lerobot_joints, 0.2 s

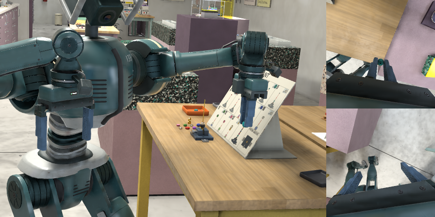R joints 116 78 -89 132 -68 106 -123, 297 -301 1054, 0 -1 -100, 0 -100 1, 110. L joints 104 41 -85 98 -78 102 -64, 459 177 1055, 0 0 -100, 84 -54 0, 17. Torso joints 362. Base. Camera 1125 -959 1383, -63 74 -23, 75 66 6
{"right_j1.pos": 115.8, "right_j2.pos": 78.2, "right_j3.pos": -89.0, "right_j4.pos": 131.6, "right_j5.pos": -68.0, "right_j6.pos": 106.2, "right_j7.pos": -123.4, "right_grip.pos": 100, "left_j1.pos": 103.6, "left_j2.pos": 41.1, "left_j3.pos": -85.4, "left_j4.pos": 97.8, "left_j5.pos": -77.6, "left_j6.pos": 101.7, "left_j7.pos": -64.1, "left_grip.pos": 16, "t1.pos": 362.3, "forward.pos": 0.0, "left.pos": 0.0, "turn_left.pos": 0.0}

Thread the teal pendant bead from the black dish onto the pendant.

{"right_j1.pos": 115.8, "right_j2.pos": 78.1, "right_j3.pos": -89.0, "right_j4.pos": 131.7, "right_j5.pos": -68.0, "right_j6.pos": 106.2, "right_j7.pos": -123.3, "right_grip.pos": 100, "left_j1.pos": 103.6, "left_j2.pos": 41.2, "left_j3.pos": -85.3, "left_j4.pos": 97.8, "left_j5.pos": -77.5, "left_j6.pos": 101.6, "left_j7.pos": -64.1, "left_grip.pos": 12, "t1.pos": 362.3, "forward.pos": -4.3, "left.pos": 13.0, "turn_left.pos": 3.7}
